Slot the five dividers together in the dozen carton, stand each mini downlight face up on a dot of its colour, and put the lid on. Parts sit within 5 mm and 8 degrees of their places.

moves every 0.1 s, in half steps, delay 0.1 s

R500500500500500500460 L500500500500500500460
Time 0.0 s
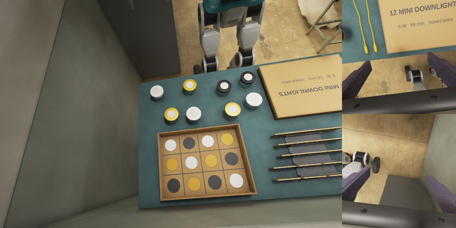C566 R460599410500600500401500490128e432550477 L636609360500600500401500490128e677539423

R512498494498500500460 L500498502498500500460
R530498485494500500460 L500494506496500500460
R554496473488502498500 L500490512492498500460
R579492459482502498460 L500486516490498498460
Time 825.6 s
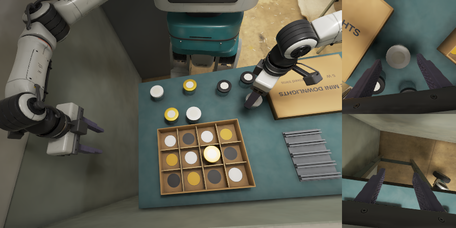C566 R416625279500600500491500600063e398566351 L555641320500600500436500423080e626550327

L512466492
L518446486
L524430480
L528414476
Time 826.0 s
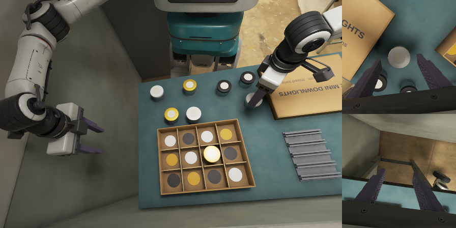C566 R416625279500600500491500600063e398566352 L557634318500600500436500423080e629549331

L532406473e523484538
L530412475e517484530
L526424480e508488518
L520446484e506490512
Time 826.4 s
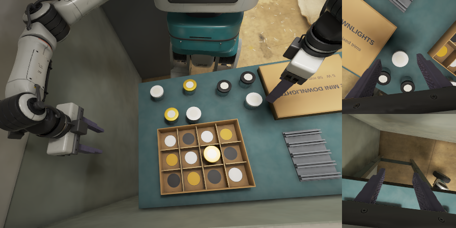C566 R416625279500600500491500600063e398566352 L563615313499600500436499423080e634547339

L512464490
L506482496
hold
hold
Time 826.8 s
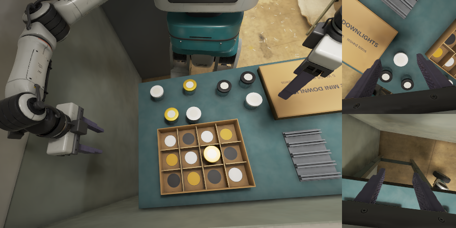C566 R416625279500600500491500600063e398566352 L566606310500600500436500423080e635545341

L494516504
L486532510
L478554518
L470570525
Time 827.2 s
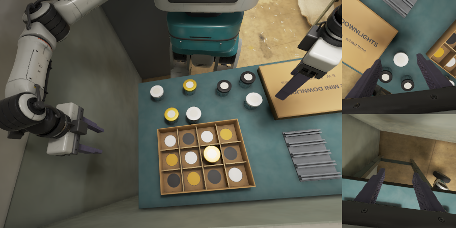C566 R416625279500600500491500600063e398566352 L565609311500600500436500423080e634546340

L466584529e484504472
L464592529e475504464
L470586525e473510462
L478574518e475514466
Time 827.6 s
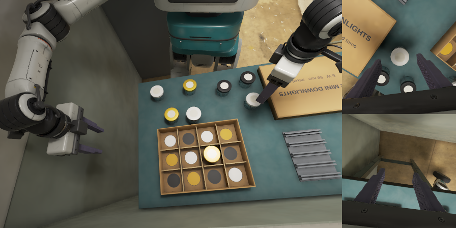C566 R416625279500600500491500600063e398566351 L558627317501600500436501423080e630547333

L488556510
L496538506
L498520502e504518496
hold
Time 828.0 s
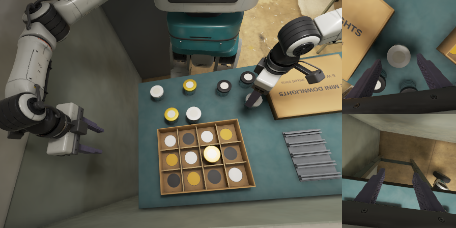C566 R416625279500600500491500600063e398566351 L555640320500600500436500423080e626550327

hold
hold
L506484496
L512466490
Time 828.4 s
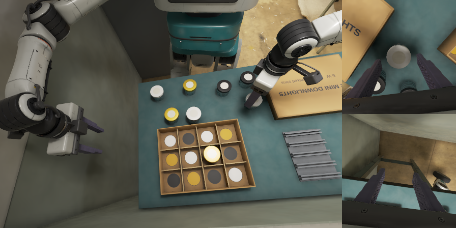C566 R416625279500600500491500600063e398566352 L555641320500600500436500423080e626551327

L518446484
L522430480
L528414476
L532406473e523484536
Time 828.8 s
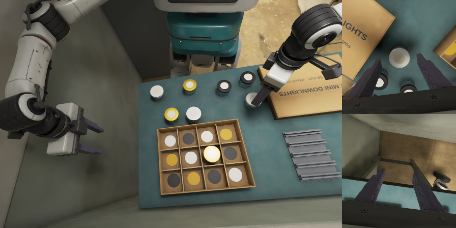C566 R416625279500600500491500600063e398566352 L558630317500600500436500423080e631550333

L530412477e517482530
L526426480
L520446484
L512464490
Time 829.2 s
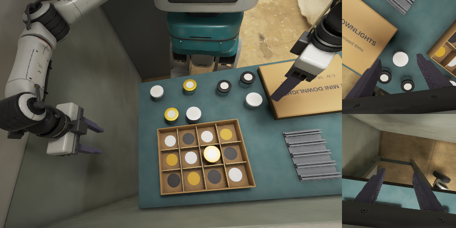C566 R416625279500600500491500600063e398566352 L565611312500600500436500423080e635547340

L506482496
hold
hold
hold
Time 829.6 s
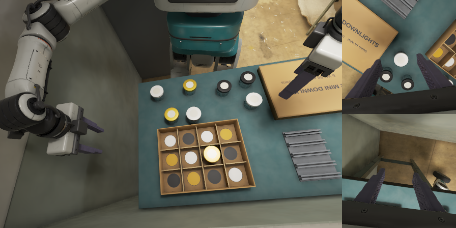C566 R416625279500600500491500600063e398566352 L566606310500600500436500423080e635546340

L494516504
L486532510
L476552518
L470570525
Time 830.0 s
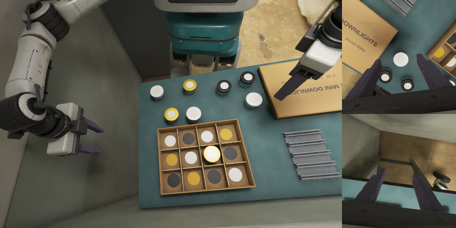C566 R416625279500600500491500600063e398566352 L564611312500600500436500423080e634547339

L466586529e486504474
L464592529e475504464
L470584525e475510464
L478574518e477514468
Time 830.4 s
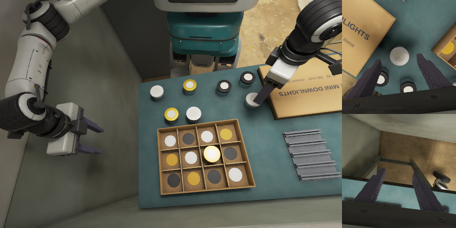C566 R416625279500600500491500600063e398566351 L557629318501600500436501423080e630548333

L488556510e486516478
L494538504e496512488
L498520500e500506496
hold
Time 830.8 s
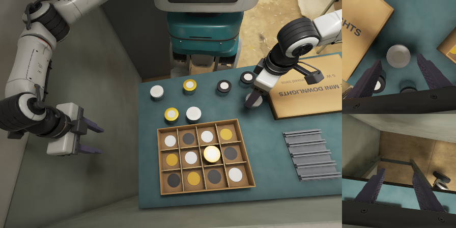C566 R416625279500600500491500600063e398566351 L555641320500600500436500423080e626551327

hold
hold
L504484496
L510466492
L518448486
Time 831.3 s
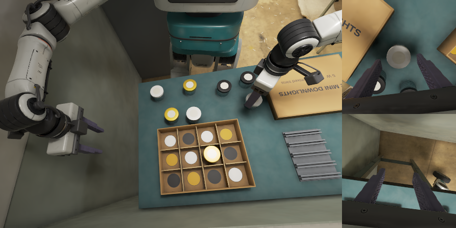C566 R416625279500600500491500600063e398566352 L555639319500600500436500423080e627551328

L524430480
L530414475
L532406473e525484538
L530412475e514484528
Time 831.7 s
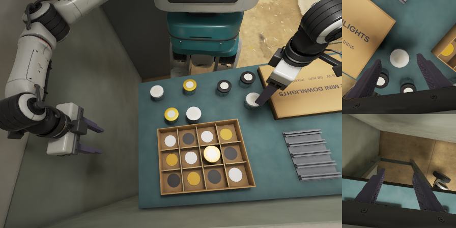C566 R416625279500600500491500600063e398566352 L560625315500600500436500423080e632549335

L526424480e508484520
L520444486e504488512
L512464490
L506482494
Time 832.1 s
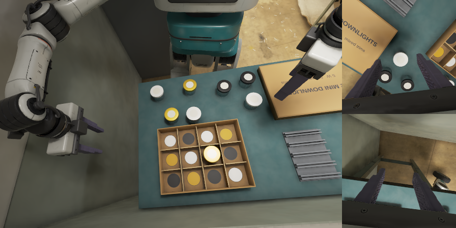C566 R416625279500600500491500600063e398566352 L566608311500600500436500423080e635546340

hold
hold
hold
L494516506
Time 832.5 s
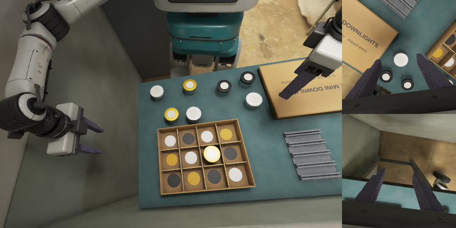C566 R416625279500600500491500600063e398566352 L566606310500600500436500423080e635546340

L486534512
L478554518
L470570523
L464584527
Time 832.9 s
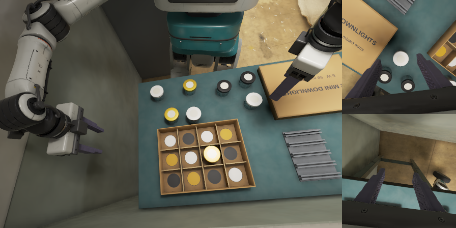C566 R416625279500600500491500600063e398566352 L563615313500600500436500423080e634547338

L465592531e475506464
L472586524e475508466
L480574516e479512470
L486556510
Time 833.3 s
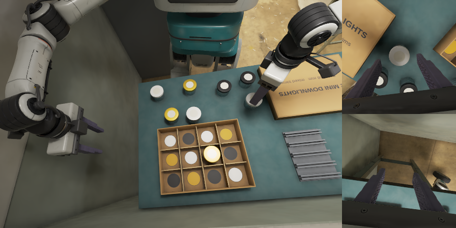C566 R416625279500600500491500600063e398566351 L556634319501600500436501423080e628548331

L494538506
L498520502
hold
hold
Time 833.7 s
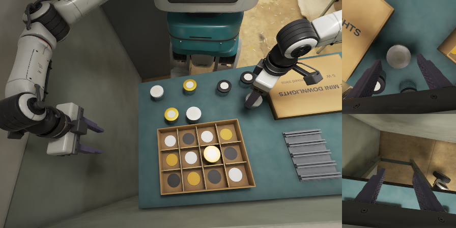C566 R416625279500600500491500600063e398566351 L555641320500600500436500423080e626551327

hold
L506484496
L512466490
L518446486
L524430482
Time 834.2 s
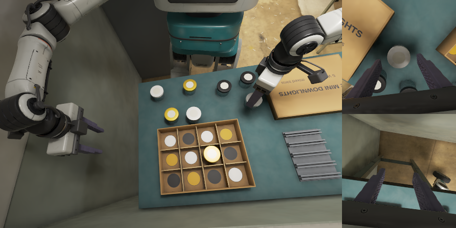C566 R416625279500600500491500600063e398566351 L556637319500600500436500423080e628550329

L528414476
L532406473e523484536
L530412475e517482530
L524426480
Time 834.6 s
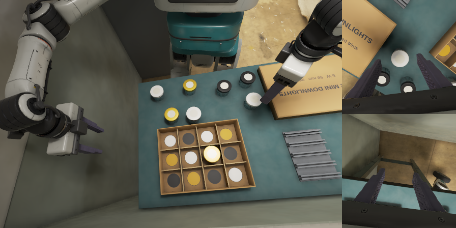C566 R416625279500600500491500600063e398566352 L562619314500600500436500423080e634548337

L518446484
L512464488
L506482494
hold
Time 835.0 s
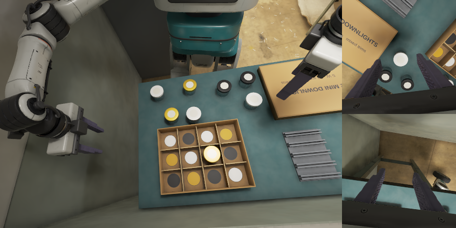C566 R416625279500600500491500600063e398566352 L566606310500600500436500423080e635546340

L500500500498500500500
hold
hold
L494516504
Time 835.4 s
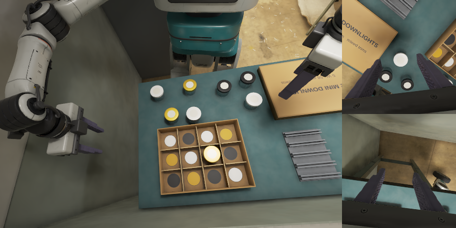C566 R416625279500600500491500600063e398566352 L566606310500600499436499423080e635546340

L486534512
L478554518
L470570525e488502480
L466584529e482502472
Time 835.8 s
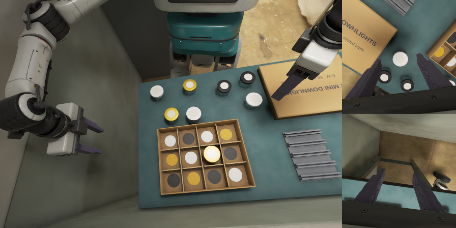C566 R416625279500600500491500600063e398566351 L563613312500600499436499423080e634547339

L466590529e475506464
L472586524e477512464
L480574518e477514468
L488556510
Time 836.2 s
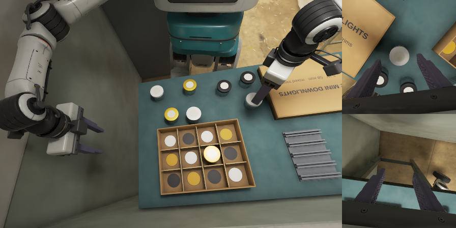C566 R416625279500600500491500600063e398566351 L557632318500600499436500423080e629548331

L494540504
L498520502
hold
L500500500
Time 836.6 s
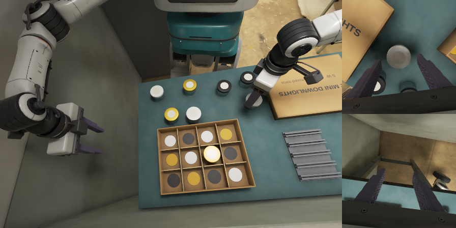C566 R416625279500600500491500600063e398566352 L555641320500600499436500423080e626550327

hold
L500498498
L506484496
L512468492
L518448486502500500500
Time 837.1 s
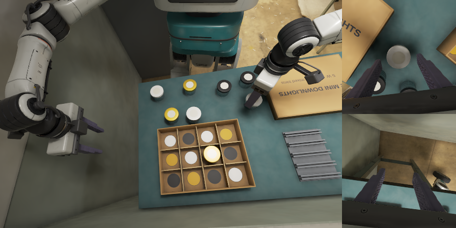C566 R416625279500600500491500600063e398566352 L555639319500600499436499423080e627550328

L524430480
L528414476
L530406475e521484536
L530412477e515482530
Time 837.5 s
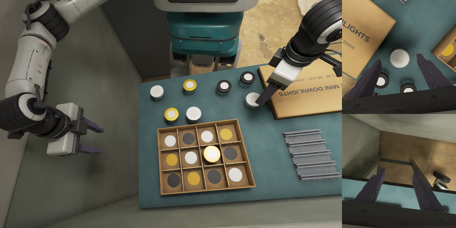C566 R416625279500600500491500600063e398566352 L560625315500600500436500423080e633549335

L526424480
L518444484
L512464488
L506482494
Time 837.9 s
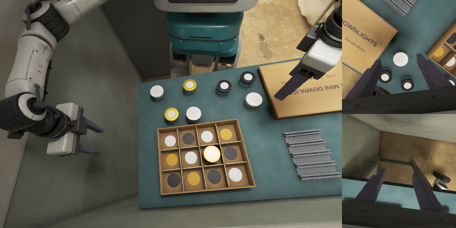C566 R416625279500600500491500600063e398566352 L566608311499600500436500423080e635546340

hold
hold
hold
hold
L494516506
